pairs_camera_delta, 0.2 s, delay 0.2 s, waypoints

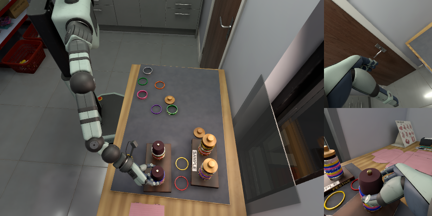R -27 271 771, 74 17 65, 30 78 -55, 36, tips 14 7 105, 13 73 105, 6 38 53, -9 36 47. L -6 -610 970, -1 56 83, -98 14 -11, 81, tips 13 10 103, 18 -89 104, 3 -89 105, -11 -90 102. Base. Camera 893, 1 -56 -83

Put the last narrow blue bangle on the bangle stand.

R: position x=-1 y=+0 z=+2 grip=+1 thumb thumb_x=+0 thumb_y=-1 thumb_z=+0 index index_x=+0 index_y=+0 index_z=+0 middle middle_x=+0 middle_y=+0 middle_z=+0 ring ring_x=+0 ring_y=+0 ring_z=+0 | L: position x=+0 y=+0 z=+0 rotation rx=+0.0 ry=+0.1 rz=+0.0 | base forward=+0 left=+0 turn_left=+0.0
